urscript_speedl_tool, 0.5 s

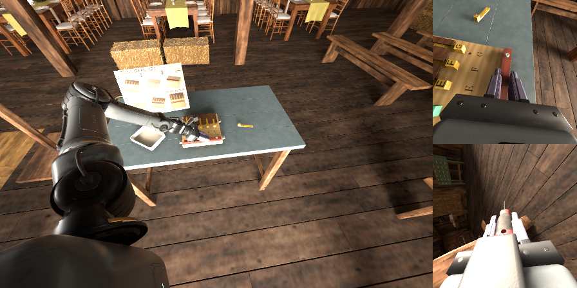R 268 586 -739, 44 65 -63, -56 74 37, 32. L -57 695 573, 77 63 11, 14 0 -99, 20. Head 64 53. Camera 750, 0 80 61, 100 0 0

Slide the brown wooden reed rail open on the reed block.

speedl(in_tool([0.000, 0.000, 0.000, 0.00, 0.00, 0.00]), a=5) # right
rq_move(254) # right
speedl(in_tool([0.000, 0.000, 0.000, 0.00, 0.00, 0.00]), a=5) # left
rq_move(160) # left
set_head([0.00, 0.00])
